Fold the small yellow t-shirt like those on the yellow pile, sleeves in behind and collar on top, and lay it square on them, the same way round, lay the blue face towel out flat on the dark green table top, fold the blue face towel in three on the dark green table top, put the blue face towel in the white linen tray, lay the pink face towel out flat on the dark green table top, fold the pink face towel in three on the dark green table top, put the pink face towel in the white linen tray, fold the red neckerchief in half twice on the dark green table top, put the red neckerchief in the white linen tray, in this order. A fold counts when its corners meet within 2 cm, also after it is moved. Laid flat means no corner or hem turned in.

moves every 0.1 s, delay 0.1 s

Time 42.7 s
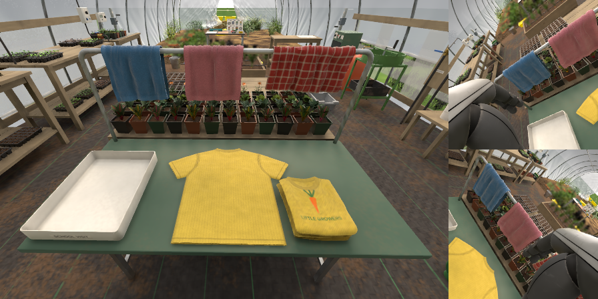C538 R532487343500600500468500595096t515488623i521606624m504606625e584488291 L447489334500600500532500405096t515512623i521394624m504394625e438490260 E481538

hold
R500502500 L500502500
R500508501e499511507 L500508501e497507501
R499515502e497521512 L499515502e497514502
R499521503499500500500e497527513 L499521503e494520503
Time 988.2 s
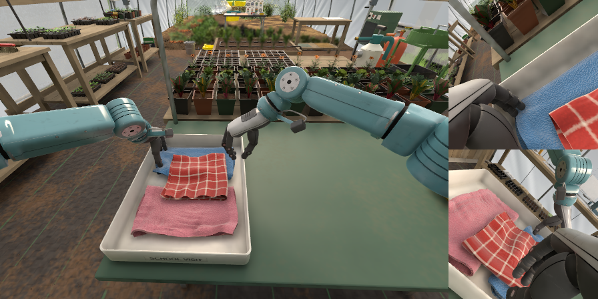C540 R513589347496600500400496503013t515533624i521561626m504561625e585545296 L452606364507600494514493401071t515488624i522402626m504402625e404543288 E500540

L499500501492500499500
L499499501492500499500
L500499501494500498500
L500497500496500499500
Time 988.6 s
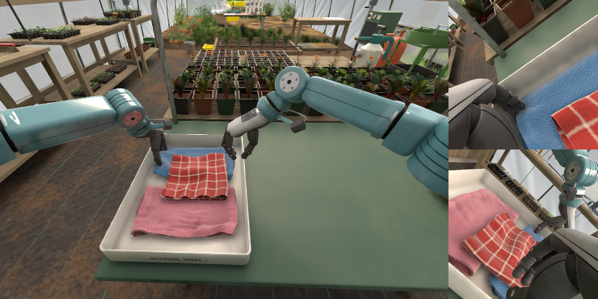C540 R513589347496600500400496503013t515533624i521561626m504561625e585545296 L452604364509598484513483402073t516489625i522401626m505402625e406543289 E500540

L501496499
L501495498
L501495498
L500496499
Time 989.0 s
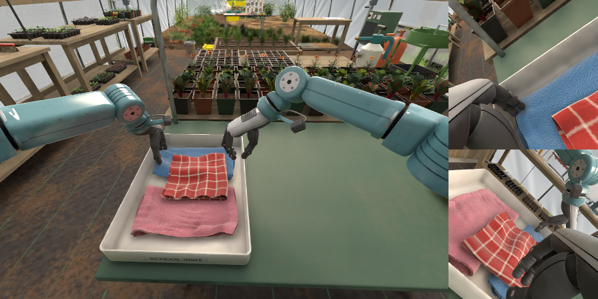C540 R513589347496600500400496503013t515533624i521561626m504561625e585545296 L452603363509598481513480403073t516489625i521401626m504402625e407542290 E500540

hold
hold
R500500500 L501497498501501501500
L503494496503502501500
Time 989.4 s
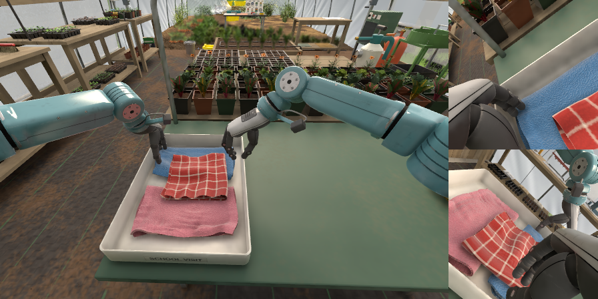C540 R513589347496600500400496503013t515533624i521561626m504561625e585545296 L452602363509598481513480403073t516489625i521401626m504402625e407542290 E500540

L504492493505503502500
L505491492506503502500
L505490492506503502500
L506490492506503503500
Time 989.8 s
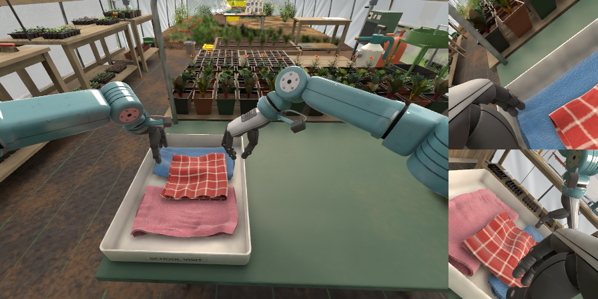C540 R513589347496600500400496503013t515533624i521561626m504561625e585545296 L454598360506599489509488401073t516489625i521401626m504402625e404540288 E500540

L507491491506504503500
L507492490506504502500
L507492490505503501500
L508491491505503501500
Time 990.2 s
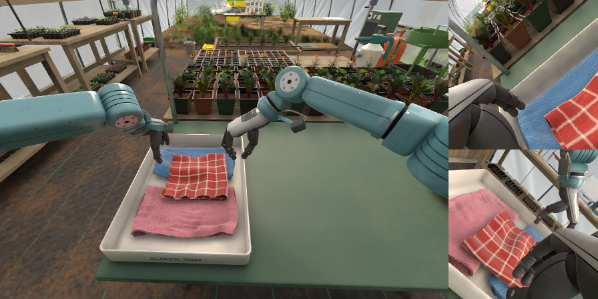C540 R513589347496600500400496503013t515533624i521561626m504561625e585545296 L457594357502600498504498400073t516489625i521401626m504402625e401538286 E500540

L509492491504503501500
L509493491504502501500
L507495493503501501500
L504497496502501500500
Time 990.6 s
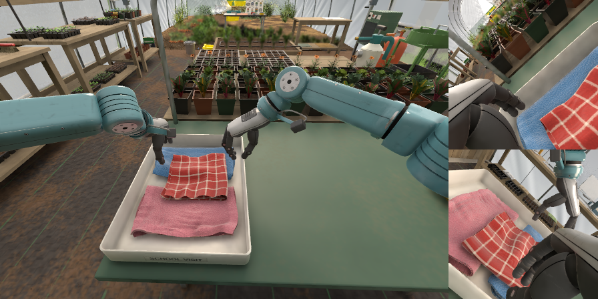C540 R513589347496600500400496503013t515533624i521561626m504561625e585545296 L460591353500600504501504400073t516489625i521401626m504402625e400537285 E500540

L502499498
hold
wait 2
Lt498511501i501486495m500515500
Lt498512500i502484494
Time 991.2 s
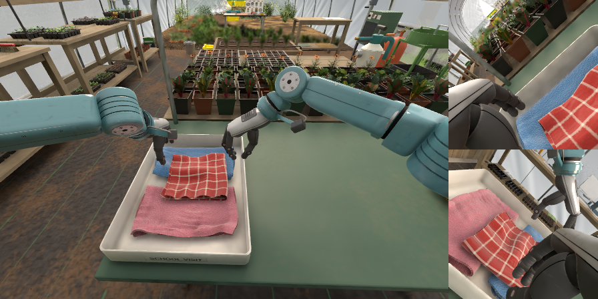C540 R513589347496600500400496503013t515533624i521561626m504561625e585545296 L461590352501600505500505400073t516489625i521401626m504402625e399537285 E500540

Lt498513500i502485495m500514500
Lt498514497i502487493
Lt498511498i501488493
Li501489493
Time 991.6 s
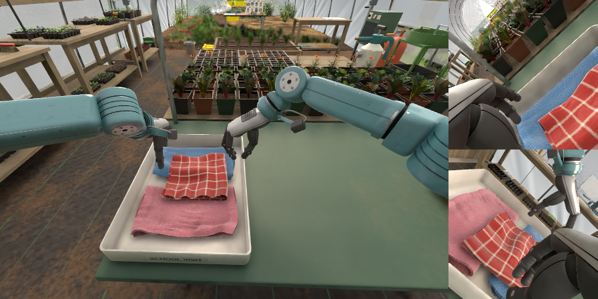C540 R513589347496600500400496503013t515533624i521561626m504561625e585545296 L461590352501600505500505400090t513505625i524383619m504418625e399537285 E500540

Li501489492
Li501490492
Li501490492
Li501493494
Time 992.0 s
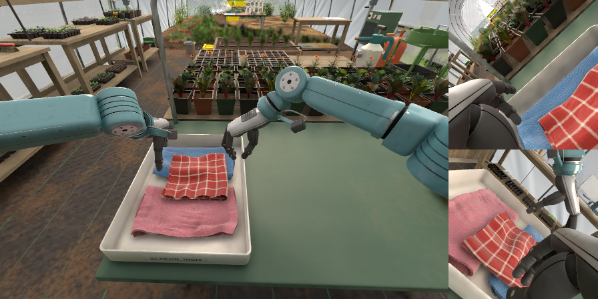C540 R513589347496600500400496503013t515533624i521561626m504561625e585545296 L461590352501600505500505400096t512512623i525368609m504419625e399537285 E500540

hold
hold
L497501500499500500500i500499499
L494502500498500500500
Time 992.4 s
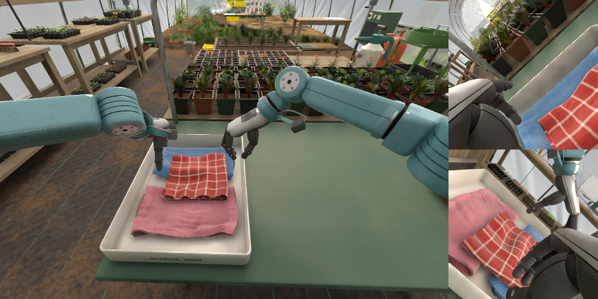C540 R513589347496600500400496503013t515533624i521561626m504561625e585545296 L461590352500600505500505400096t512512623i526361603m504419625e399537285 E500540

L491504499498500500500e496497497
L490505499497500500500
L489505499496500499500
L489506499496500499500
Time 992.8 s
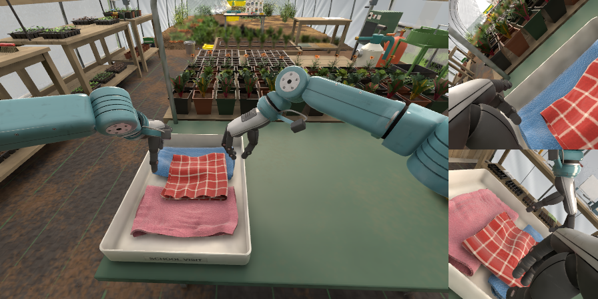C540 R513589347496600500400496503013t515533624i521561626m504561625e585545296 L457592352501600501500501400096t512512623i526361602m504419625e398536283 E500540

L490508499496500500500
L491509500496501500500
L492510500497500499500
L492511500498500499500
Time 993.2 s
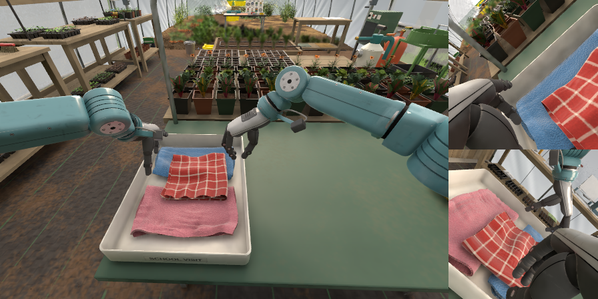C540 R513589347496600500400496503013t515533624i521561626m504561625e585545295 L453595351501600495500495400096t512512623i526361602m504419625e396537282 E500540

L494512500497500499500
L495512501497500499500
L498511501
L499511500
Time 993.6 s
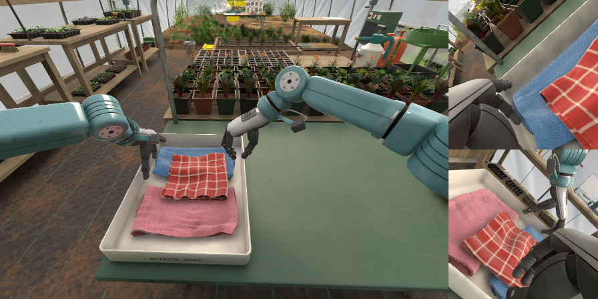C540 R513589347496600500400496503013t515533624i521561626m504561625e585545295 L451600351503600491500492400096t512512623i526361602m504419625e395540282 E500540

L500508500
L500506500
hold
hold
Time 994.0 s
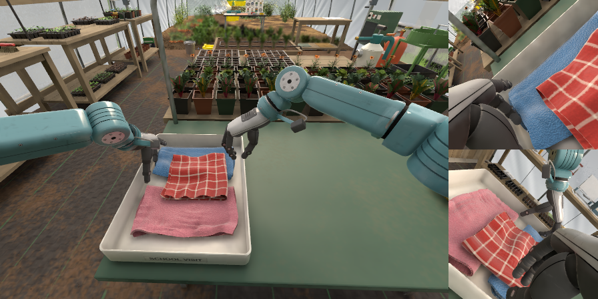C540 R513589347496600500400496503013t515533624i521561626m504561625e585545296 L451604351503600491500491400096t512512623i526361602m504419625e395541282 E500540

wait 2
L500501500
L500502500
L500503500
L500503500
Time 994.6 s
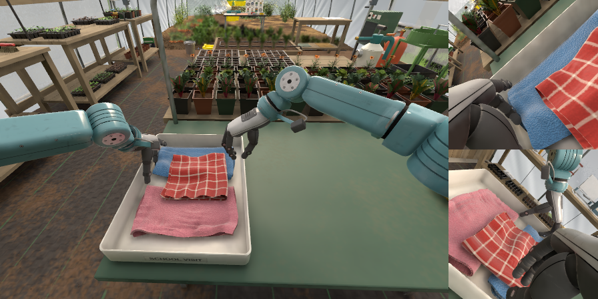C540 R513589347496600500400496503013t515533624i521561626m504561625e585545296 L451604351503600492500492400096t512512623i526361602m504419625e395542282 E500540

L500504500
L500504500
L500503500
L500503500
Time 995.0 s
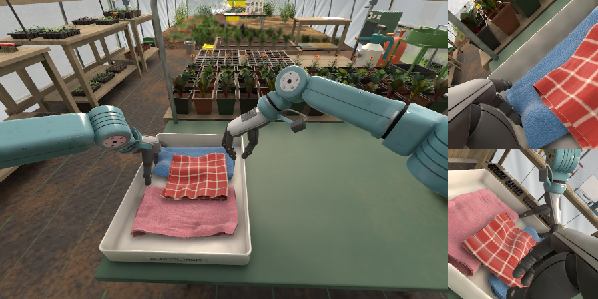C540 R513589347496600500400496503013t515533624i521561626m504561625e585545296 L451606351503600492500492400096t512512623i526361602m504419625e395542282 E500540

L500503500
hold
hold
L500501500
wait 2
Lm500492500
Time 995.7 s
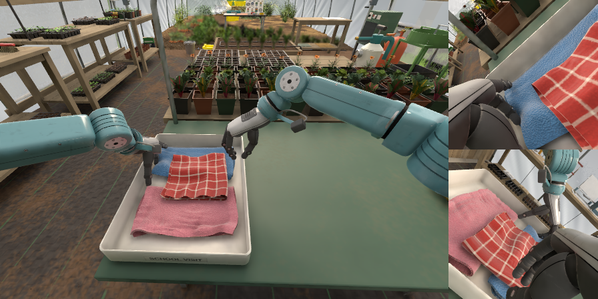C540 R513589347496600500400496503013t515533624i521561626m504561625e585545296 L451607351503600492500492400096t512512623i526361602m504419625e396543282 E500540

Lm500483501
Lm500483500
Lm500486500
hold
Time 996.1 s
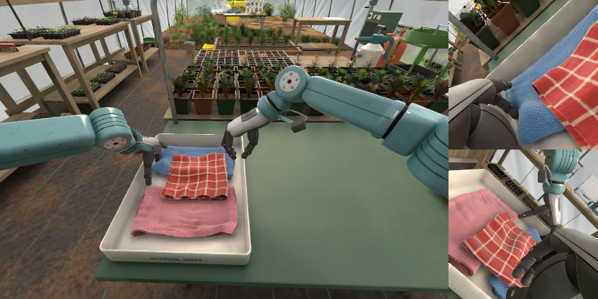C540 R513589347496600500400496503013t515533624i521561626m504561625e585545296 L451606351503600492500492400096t512512623i526361602m505405625e395543282 E500540

hold
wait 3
Lm500515500
Lm499516500
Lm499515500
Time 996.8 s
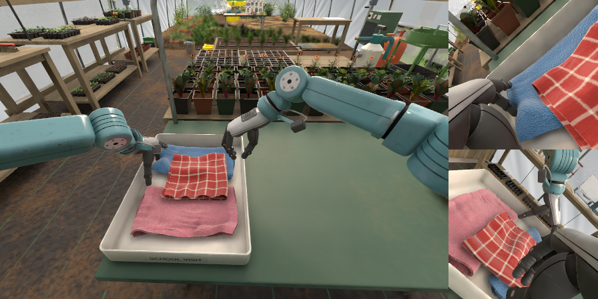C540 R513589347496600500400496503013t515533624i521561626m504561625e585545296 L451606351503600492500492400096t512512623i526361602m505402625e395543282 E500540

Lm500513500
Lm500510500
hold
hold
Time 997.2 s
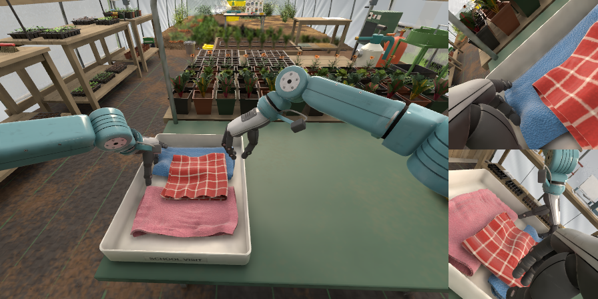C540 R513589347496600500400496503013t515533624i521561626m504561625e585545296 L451607351503600492500492400096t512512623i526361602m504421625e395543282 E500540

hold
hold
L501493500499497501500
L501486501499495502500
L502485504499493503500e509489506
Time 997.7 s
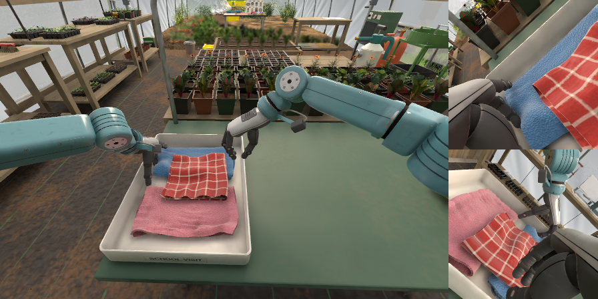C540 R514589347496600500400496503013t515533624i521561626m504561625e585545295 L451606351503600491501491400096t512512623i526361602m504424625e396542282 E500540

L502490506499492503500e512490508
L502495509499492503500
L501497510499492502500
L501498507499495501500
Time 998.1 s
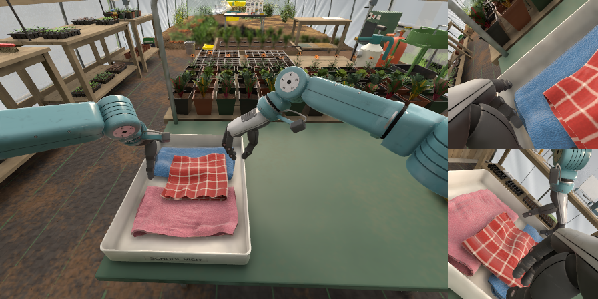C540 R513589348496600500400496503013t515533624i521561626m504561625e585545296 L451602354499599490513490401096t512512623i526361602m504424625e400539286 E500540

hold
hold
hold
Lt502491502m500496500
Lt503486502
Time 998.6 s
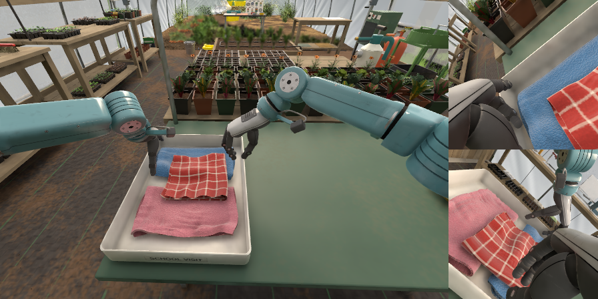C540 R513589348496600500400496503013t515533624i521561626m504561625e585545296 L451601356499599489517489402096t512512623i526361602m504425625e403539287 E500540

Lt504477504m500497500
Lt503479502
Lt502482501
Lt502488499
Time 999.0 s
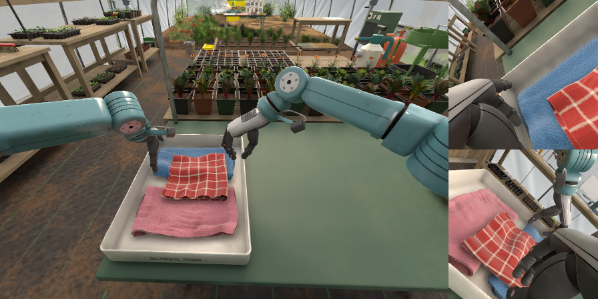C540 R513589348496600500400496503013t515533624i521561626m504561625e585545296 L451601355499599489517489402085t515491627i526361602m504421625e403539287 E500540

Lt502490498
Lt501492498
hold
hold
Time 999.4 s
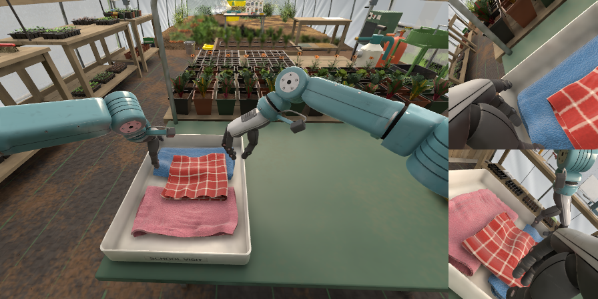C540 R513589348496600500400496503013t515533624i521561626m504561625e585545296 L451601355499599489517489402070t518476625i526361602m504421625e403539287 E500540

L499502501
L499504502
L499507502
L499508501
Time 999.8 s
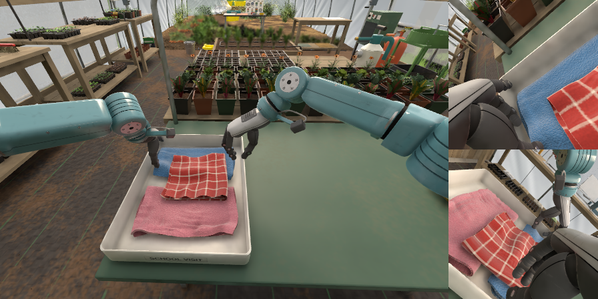C540 R514589348496600500400496503013t515533624i521561626m504561625e585545296 L451602356499599489517489402068t518474624i526361602m504421625e403540287 E500540

L499509501
L500508501
L500507500
L500505500
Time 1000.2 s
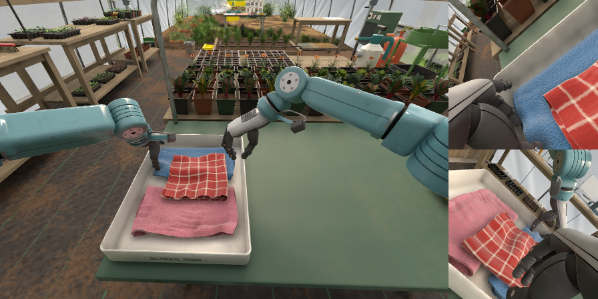C540 R513589348496600500400496503013t515533624i521561626m504561625e585545296 L451606356499599489517489402068t517474624i526361602m504421625e403541287 E500540

hold
hold
Lm501500500
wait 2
L500501500500500501500
L500501500499500502500m499500500
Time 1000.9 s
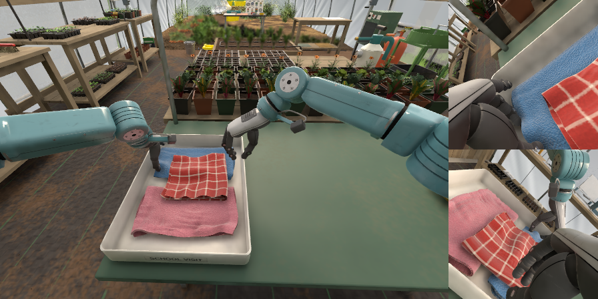C540 R513589348496600500400496503013t515533624i521561626m504561625e585545296 L451607356499599489517489402068t517474624i526361602m505421625e403542287 E500540

L501502500499500503500
L501502500499500504500
L501502500499500504500
L500502500498500503500
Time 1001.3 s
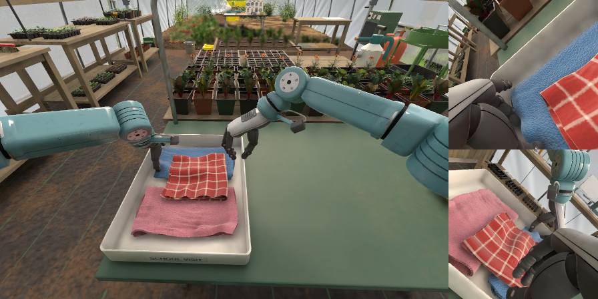C540 R513589348496600500400496503013t515533624i521561626m504561625e585545296 L451607356495599488518489402068t517474624i526361602m504421625e405542289 E500540

L500502500499500502500
L501501500499501502500
L500501500
hold
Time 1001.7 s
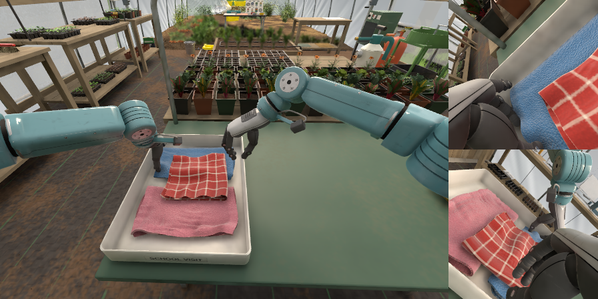C540 R513589348496600500400496503013t515533624i521561626m504561625e585545296 L451607356491599486518488402068t518474624i526361602m504421625e407542290 E500540

hold
L500501500m500492500
Lm500489500
hold
hold
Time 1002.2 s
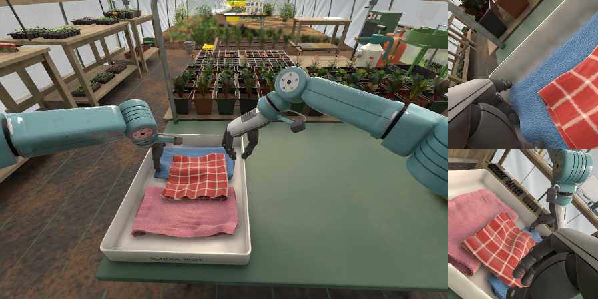C540 R513589348496600500400496503013t515533624i521561626m504561625e585545296 L451607356491599485517487402070t518473624i526361602m504416625e407542290 E500540

hold
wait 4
Lm500488501
hold
hold
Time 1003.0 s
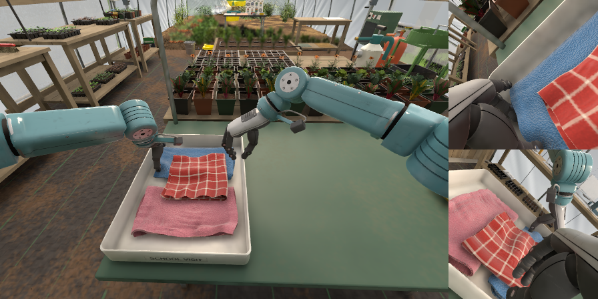C540 R513589348496600500400496503013t515533624i521561626m504561625e585545296 L451607356491599486517487402072t517473624i526361602m504411625e407542290 E500540

hold
hold
hold
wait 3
L500502500500500500500
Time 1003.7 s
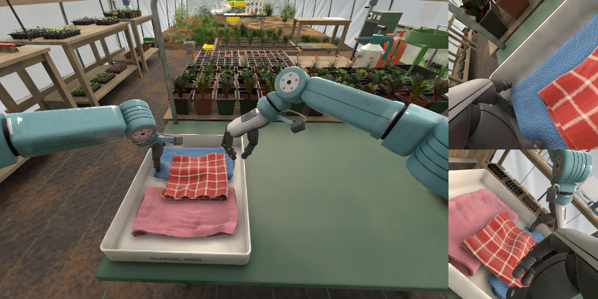C540 R513589348496600500400496503013t515533624i521561626m504561625e585545296 L451607356491599486517488402076t517473624i526361602m504403626e407542290 E500540

L500503500501501500500
L500503500501502500500
L500502500501503500500
L500502500501503500500
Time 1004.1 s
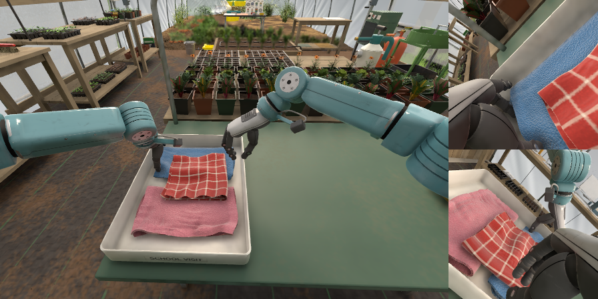C540 R513589348496600500400496503013t515533624i521561626m504561625e585545296 L451607357490599488516490402076t517473624i526361602m503403626e407542290 E500540

L501502500501503499500
hold
L500502499500501500500
L500502499500501500500
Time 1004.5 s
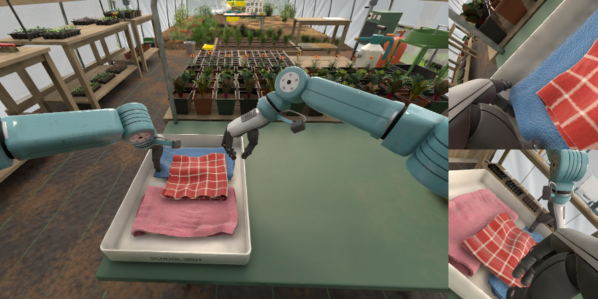C540 R513589348496600500400496503013t515533624i521561626m504561625e585545296 L451607357490599490512491401077t517473624i526361602m503402626e406542289 E500540

L500502500
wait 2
Lm501490500
Lm501489499
hold
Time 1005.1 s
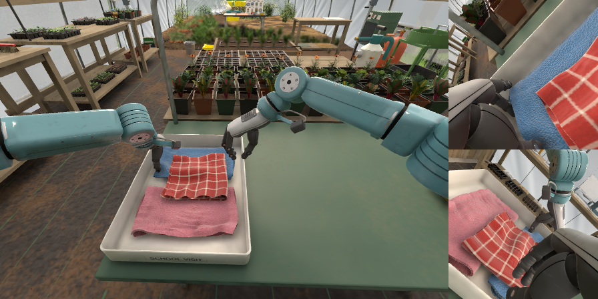C540 R513589348496600500400496503013t515533624i521561626m504561625e585545296 L451607356490599490512491401079t517473624i526361602m504398626e405542289 E500540

hold
hold
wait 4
L500502500501500500500
L500501499503500500500
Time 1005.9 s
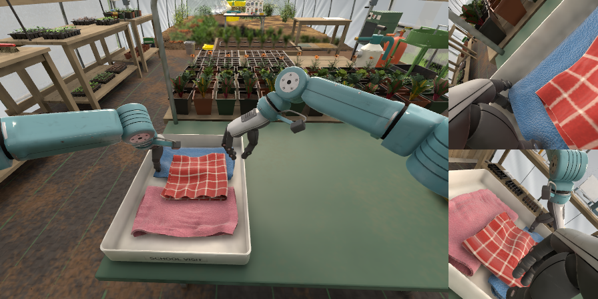C540 R513589348496600500400496503013t515533624i521561626m504561625e585545296 L451607356490599490512492401081t517473624i526361602m504393625e405542289 E500540

L500501499505499500500
L500501499506499501500
L500500499507499501500e496498498
L500500499507500501500
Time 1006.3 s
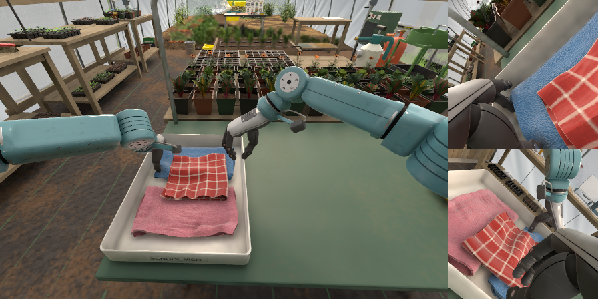C540 R513589348496600500400496503013t515533624i521561626m504561625e585545296 L451607356489599498513499401082t517473624i526361602m504391625e404542288 E500540

L500500499507500501500
L500501498507499501500
L500501498506499501500
L500501499506500501500
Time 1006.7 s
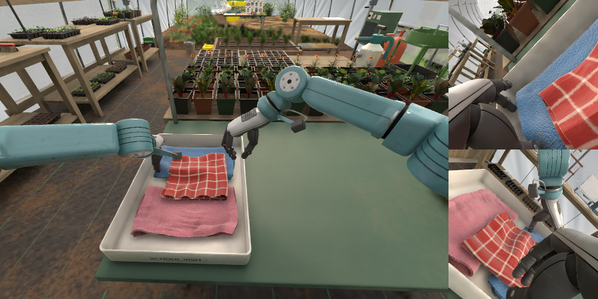C540 R513589347496600500400496503013t515533624i521561626m504561625e585545296 L451606356487599508513509401083t517473624i526361602m504391625e402542287 E500540

L500501499505500500500
hold
hold
L500500500
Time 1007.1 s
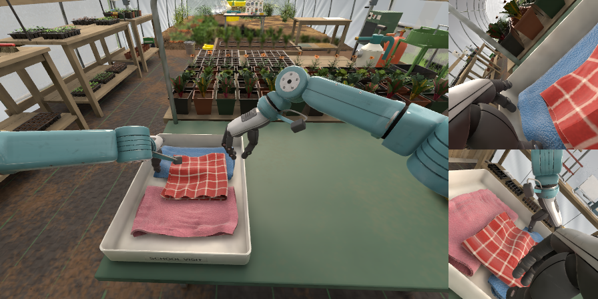C540 R514589347496600500400496503013t515533624i521561626m504561625e585545296 L451606356487598513514514402083t517473624i526361602m504391625e401543286 E500540

hold
hold
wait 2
L500495500
L500488500
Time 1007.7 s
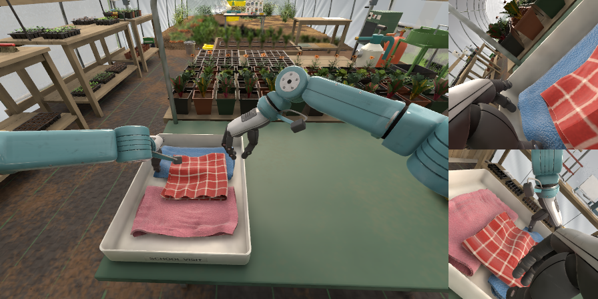C540 R513589347496600500400496503013t515533624i521561626m504561625e585545296 L451606356487598513514514402082t517473624i526361602m504391625e401542286 E500540

L501481495498501499500
L501478489496502498500
L502479483496502497500
L502483479496502497500
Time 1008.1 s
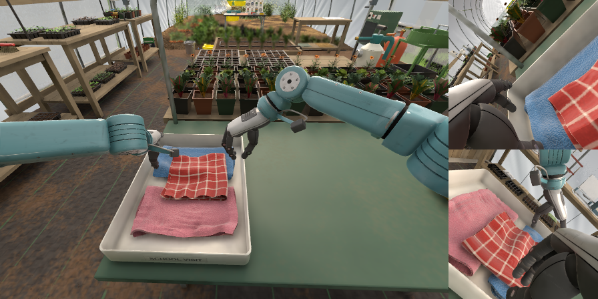C540 R513589347496600500400496503013t515533624i521561626m504561625e585545296 L452599353489599510512512401083t517473624i526361602m504391625e399539285 E500540

L502487478496502497500e490490491
L502491479496502497500
L502494484497502498500
L501496489498501499500
